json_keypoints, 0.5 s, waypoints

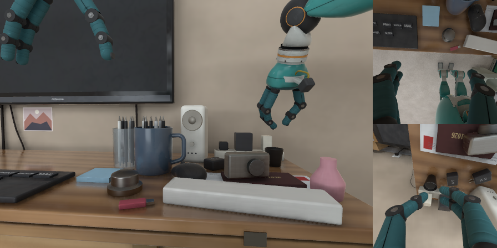R 695 -175 133, 45 0 -89, -18 98 -9, 22, tips 0 -22 146, 12 17 147, -12 17 147. L 453 229 243, 0 0 -100, 0 -100 0, 126, tips 0 75 145, 12 -74 147, -12 -74 147. Camera 177 9 146, 99 10 -4, 10 -99 0
{"right": {"points": [641.3, -175.3, 240.7, 698.9, -195.5, 135.3, 691.3, -154.5, 131.6], "thumb": [0.0, -22.0, 145.7], "index": [11.5, 16.9, 146.7], "middle": [-11.5, 16.9, 146.7]}, "left": {"points": [452.6, 228.7, 362.8, 452.8, 155.6, 242.8, 452.7, 301.7, 242.7], "thumb": [0.0, 75.1, 145.4], "index": [11.5, -74.0, 146.6], "middle": [-11.5, -74.0, 146.6]}}

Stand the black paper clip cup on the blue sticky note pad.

{"right": {"points": [666.4, -174.8, 220.9, 723.5, -188.2, 115.3, 718.5, -160.6, 112.8], "thumb": [0.0, -17.4, 145.7], "index": [11.5, 16.1, 146.7], "middle": [-11.5, 16.1, 146.7]}, "left": {"points": [452.7, 228.8, 362.7, 452.8, 155.7, 242.7, 452.6, 301.8, 242.6]}}
